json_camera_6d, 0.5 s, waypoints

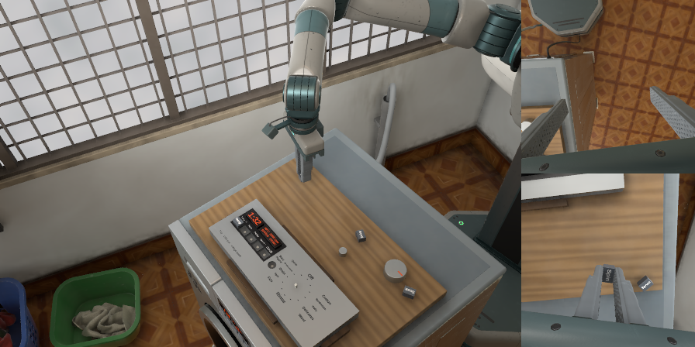R 108 -1 1245, 8 65 76, -35 -69 63, 17. L 584 157 833, 8 64 76, 65 55 -53, 128. Camera 1049, -8 -64 -76
{"right": {"position": [0.108, -0.001, 1.245], "rotation": [-0.932, 0.319, -0.174, -0.354, -0.694, 0.627], "gripper": 0.017}, "left": {"position": [0.584, 0.157, 0.833], "rotation": [0.759, -0.534, 0.372, 0.646, 0.548, -0.532], "gripper": 0.128}}

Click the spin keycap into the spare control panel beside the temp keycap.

{"right": {"position": [0.020, 0.063, 1.197], "rotation": [-0.915, -0.255, 0.312, 0.395, -0.721, 0.569], "gripper": 0.000}, "left": {"position": [0.583, 0.158, 0.833], "rotation": [0.760, -0.533, 0.372, 0.646, 0.548, -0.532], "gripper": 0.128}}
